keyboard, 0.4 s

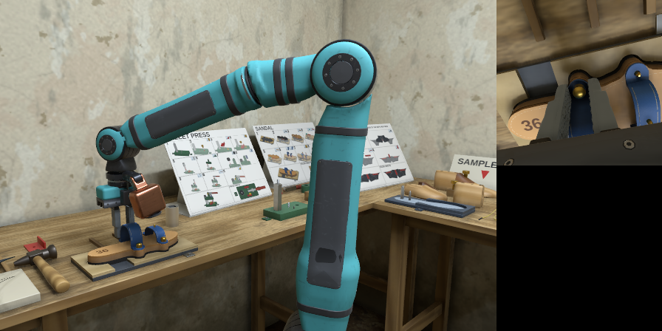R -313 329 964, 0 100 0, 75 0 66, 21. Camera 386, 0 17 99, 100 0 0

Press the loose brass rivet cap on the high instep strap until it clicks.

> r2 x21
